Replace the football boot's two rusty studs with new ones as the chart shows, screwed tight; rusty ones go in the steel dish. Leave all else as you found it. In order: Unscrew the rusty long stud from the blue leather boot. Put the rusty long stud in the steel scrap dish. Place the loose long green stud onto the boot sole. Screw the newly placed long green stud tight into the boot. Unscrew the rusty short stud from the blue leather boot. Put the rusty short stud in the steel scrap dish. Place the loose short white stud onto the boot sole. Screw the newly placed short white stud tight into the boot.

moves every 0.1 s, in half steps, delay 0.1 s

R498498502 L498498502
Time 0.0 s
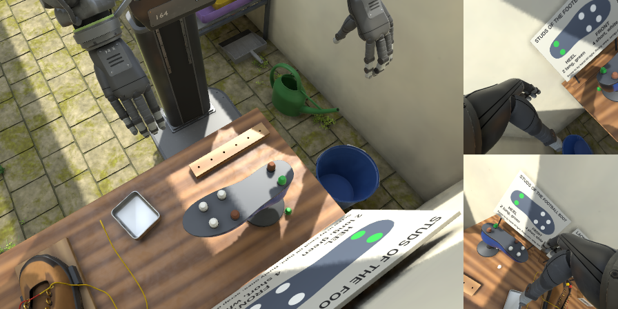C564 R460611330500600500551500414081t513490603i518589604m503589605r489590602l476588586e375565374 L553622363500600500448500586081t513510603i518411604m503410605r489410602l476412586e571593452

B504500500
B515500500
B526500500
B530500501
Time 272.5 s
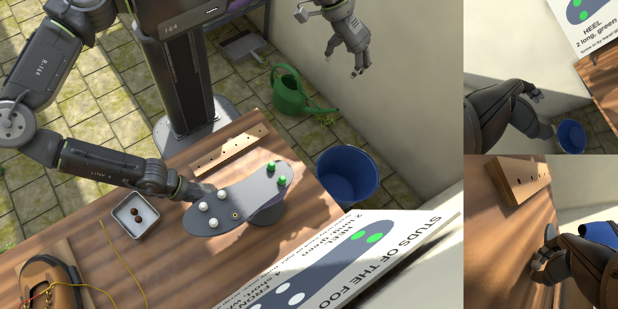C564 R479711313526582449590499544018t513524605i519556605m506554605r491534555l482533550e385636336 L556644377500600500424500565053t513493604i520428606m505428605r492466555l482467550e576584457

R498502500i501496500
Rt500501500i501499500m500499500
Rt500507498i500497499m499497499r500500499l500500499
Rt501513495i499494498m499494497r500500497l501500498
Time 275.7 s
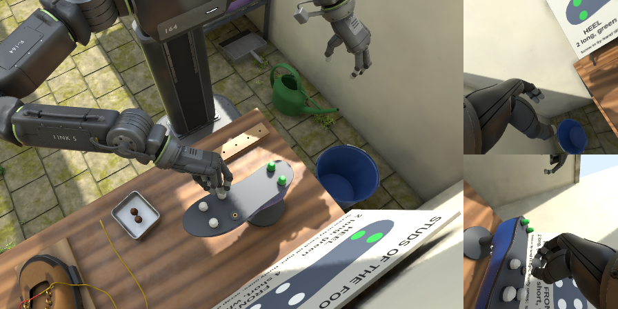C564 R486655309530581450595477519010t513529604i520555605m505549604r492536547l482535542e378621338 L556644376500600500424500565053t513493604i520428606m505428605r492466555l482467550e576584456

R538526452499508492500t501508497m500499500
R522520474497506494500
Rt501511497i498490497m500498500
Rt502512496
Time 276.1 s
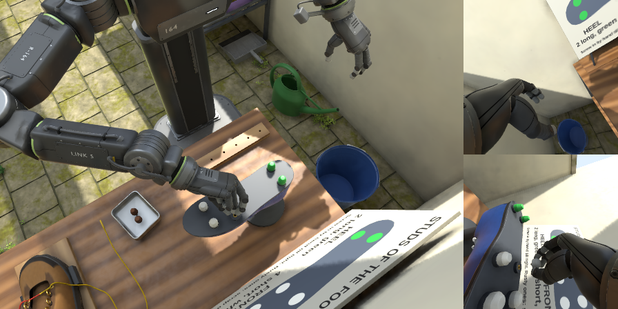C564 R494659299531580449595472514010t513529604i520554605m505548604r492536547l482535542e386623334 L556644376500600500424500565053t513493604i520428606m505428605r492466555l482467550e576584457

R498502500t502511497
Rt502510497i498491498
Rt501508498i499493498m501500500
R498506502t501507498
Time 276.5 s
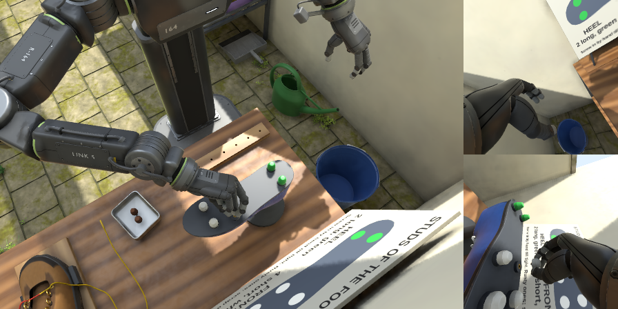C564 R494659298531580448595472513010t513529604i520554606m505548605r492536547l482535542e386624334 L555644376500600500424500565053t513493604i520428606m505428605r492466555l482467550e576584457

R498518502t500505498i499494498m500501500r500500501l500500501
R498528500t500504499i499496499r500499502
R498530500t500503499l501499502
R498524502t501506499i499494499r500499502
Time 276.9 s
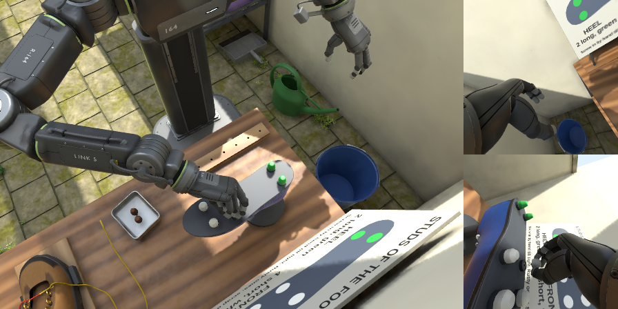C564 R494663298531579448595472513011t513528604i520554605m505549605r492536548l481535543e386625334 L555644376500600500424500565053t513493604i520428606m505428605r492466555l482467550e576584457

R500518504t501508498i499493498m500499500
R500510502r500501499l500501499
Rm500497499
Rt502505499i499495499m500498499
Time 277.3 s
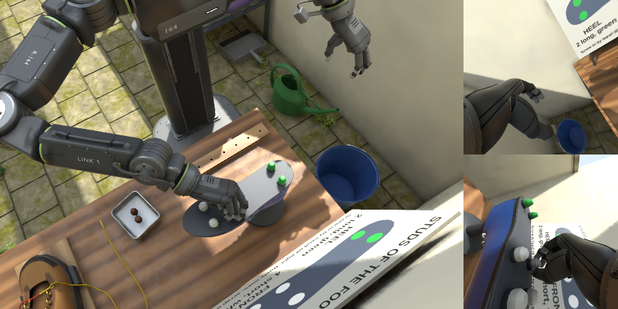C564 R494666298531579448595472513010t512529604i520554605m505549605r492536549l482534544e387627334 L555644376500600500424500565053t513493604i520428606m505428605r492466555l482467550e576584457

Rt502503499i499496499m500499499r500499501l500500501
Rl500499502
Rr500499502
Rt501503499i500497499m500499500
Rt500501500i500499500m500499500r500500499l500500499
Rt500499500i500501500m500501500
Ri500501500l500501499
Rt500498500i500502500m500503500
Rt500497500i500503500m500503500
Rt500495500i500505500m500507500r500500501l500500501
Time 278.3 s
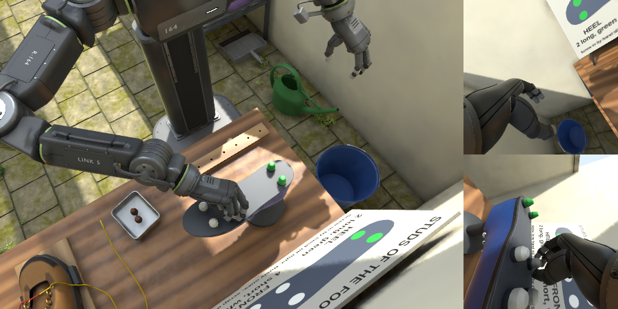C564 R494666298531580448595472513013t512527604i520556606m505549604r492535548l482534544e387627334 L555644376500600500424500565053t513493604i520428606m505428605r492466555l482467550e576584457

Ri500502499m500507500r500499503l501499503
Rt501497500i500499499l500500503
Ri500498500m500502501l501499504
R500500502502498502500r500500502l500499502
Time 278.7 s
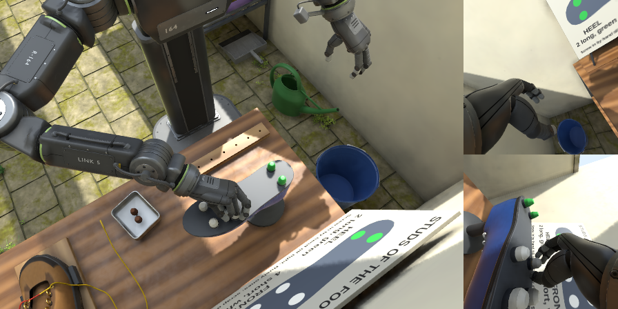C564 R494666298531580448595472513023t512522604i520559605m505557605r492534551l482534546e387627334 L555644376500600500424500565053t513493604i520428606m505428605r492466555l482467550e576584457

R500498502513494509500t500499500l500499502
R502496500522490518500r500500502
R502494498530486523500l500500501
R504494498533484527500r500500502
